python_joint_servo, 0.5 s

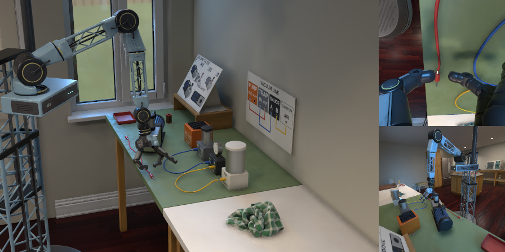R joints -42 63 -12 117 6 -4 -8, 553 229 36, 18 -11 -98, 78 63 8, 25, tips 0 -25 158, 30 125 157, 0 23 160, -30 125 157. Torso joints 791. Base. Camera 1468 -2114 1218, -27 89 -36, 96 29 0
arm.servo_j([-0.730, 1.103, -0.216, 2.041, 0.111, -0.076, -0.143])
arm.gripper.move(0.025)
arm.move_thumb(0.000, -0.025, 0.158)
arm.move_index(0.030, 0.125, 0.157)
arm.move_middle(0.000, 0.023, 0.160)
arm.move_ring(-0.030, 0.125, 0.157)
torso.move(0.791)
base.move(0.000, 0.000, 0.000)

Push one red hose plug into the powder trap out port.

arm.servo_j([-0.735, 1.123, -0.225, 2.027, 0.155, -0.060, -0.103])
arm.move_thumb(0.000, -0.026, 0.157)
arm.move_index(0.030, 0.124, 0.157)
arm.move_ring(-0.030, 0.124, 0.157)
